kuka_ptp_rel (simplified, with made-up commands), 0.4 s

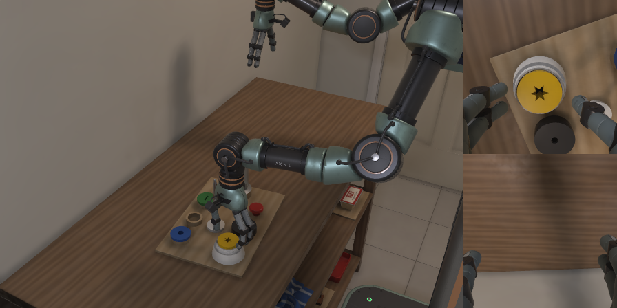R joints 48 -18 66 -13 -115 -82, 615 -86 307, 0 0 -100, 0 100 0, 126, tips 0 -75 146, 12 74 147, -12 74 147. L joints 4 35 81 31 -85 159, 431 482 72, 0 6 -100, 96 -27 -2, 71, tips 0 44 146, 12 -43 147, -12 -43 147. Torso joints 927. Base. Camera -33 1335 928, 40 -74 -54, -88 -47 0

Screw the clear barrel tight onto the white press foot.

R: PTP_REL {A1 0.25, A2 0.14, A3 -0.55, A4 0.22, A5 0.24, A6 0.10}
L: PTP_REL {A1 -3.56, A2 -1.15, A3 16.14, A4 0.00, A5 -7.86, A6 6.28}
L: GRIP(75.2)
